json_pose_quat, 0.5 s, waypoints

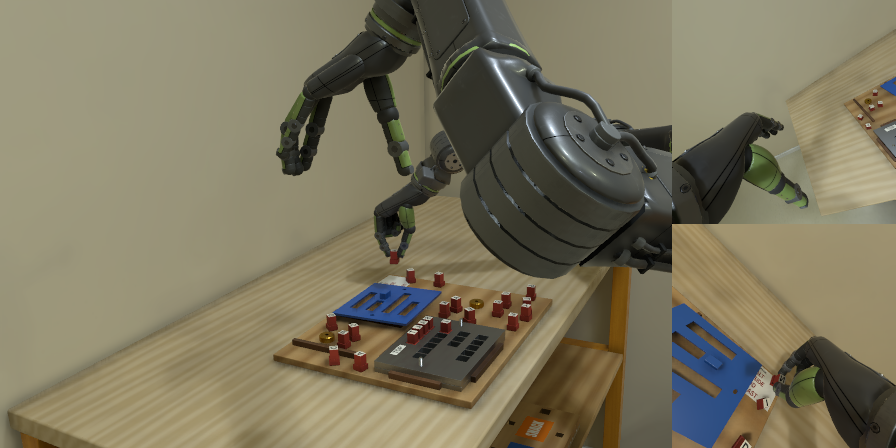R 602 -307 79, 1 1 -100, 100 3 1, 1, tips 15 36 124, 17 59 125, 7 44 67, -10 40 59, -21 40 53. L 443 253 369, 0 0 -100, -100 0 0, 96, tips 15 12 123, 21 -106 124, 4 -106 125, -13 -107 122, -28 -104 102. Base. Camera 147 936 515, 40 -87 -27, -91 -41 -5
{"right": {"position": [0.602, -0.307, 0.079], "rotation": [0.001, 0.695, 0.719, 0.008], "gripper": 0.001, "thumb": [0.015, 0.036, 0.124], "index": [0.017, 0.059, 0.125], "middle": [0.007, 0.044, 0.067], "ring": [-0.010, 0.040, 0.059], "little": [-0.021, 0.040, 0.053]}, "left": {"position": [0.443, 0.253, 0.369], "rotation": [0.000, 0.707, -0.707, -0.001], "gripper": 0.096, "thumb": [0.015, 0.012, 0.123], "index": [0.021, -0.106, 0.124], "middle": [0.004, -0.106, 0.125], "ring": [-0.013, -0.107, 0.122], "little": [-0.028, -0.104, 0.102]}, "base": [0.000, 0.000, 0.000]}

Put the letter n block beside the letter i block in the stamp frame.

{"right": {"position": [0.527, -0.200, 0.089], "rotation": [0.003, 0.718, 0.691, 0.087], "gripper": 0.000, "thumb": [0.017, 0.046, 0.120], "index": [0.018, 0.049, 0.122], "middle": [0.007, 0.045, 0.063], "ring": [-0.011, 0.042, 0.056], "little": [-0.021, 0.042, 0.051]}, "left": {"position": [0.442, 0.253, 0.369], "rotation": [0.001, 0.707, -0.707, -0.001]}}
